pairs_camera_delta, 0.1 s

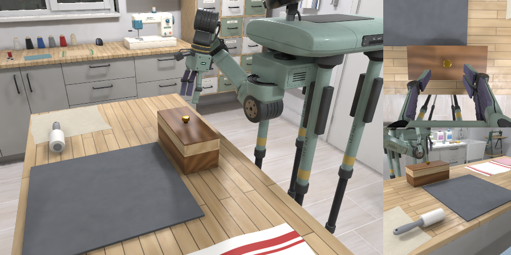R -3 -112 1025, -20 91 37, -39 -42 82, 71. Base. Camera 585, 0 -89 -45

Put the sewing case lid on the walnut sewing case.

position x=+3 y=-17 z=-6 rotation rx=+0.1 ry=+0.1 rz=-0.1 | base forward=+0 left=+0 turn_left=+0.0
